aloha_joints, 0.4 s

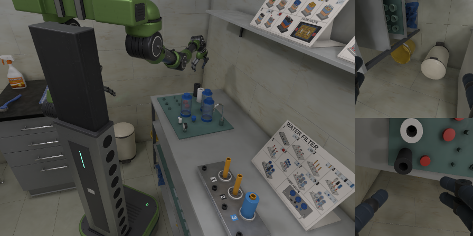R joints 0 57 44 -14 -63 -142, 846 -223 273, 11 16 -98, -85 53 0, 68, tips 0 -43 146, 12 42 146, -12 42 147. L joints 6 -32 144 -23 -109 -64, 301 256 156, 40 -17 -90, -51 78 -37, 126, tips 0 75 145, 12 -74 147, -12 -74 147. Torso joints 748. Base. Camera -696 -703 883, 77 32 -56, 40 -91 4
[0.107, -0.561, 2.510, -0.400, -1.895, -1.109, 1.00, 0.000, 0.075, 0.145, 0.012, -0.074, 0.147, -0.012, -0.074, 0.147, 0.002, 1.002, 0.776, -0.243, -1.092, -2.478, 0.54, 0.000, -0.043, 0.146, 0.012, 0.042, 0.146, -0.012, 0.042, 0.147, 0.748, 0.000, 0.000, 0.000]

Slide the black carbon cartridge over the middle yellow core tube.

[0.131, -0.547, 2.497, -0.395, -1.892, -1.132, 1.00, 0.000, 0.075, 0.145, 0.012, -0.074, 0.147, -0.012, -0.074, 0.147, -0.006, 1.023, 0.729, -0.255, -1.072, -2.465, 0.54, 0.000, -0.043, 0.146, 0.012, 0.042, 0.146, -0.012, 0.042, 0.147, 0.748, 0.016, 0.021, -0.024]
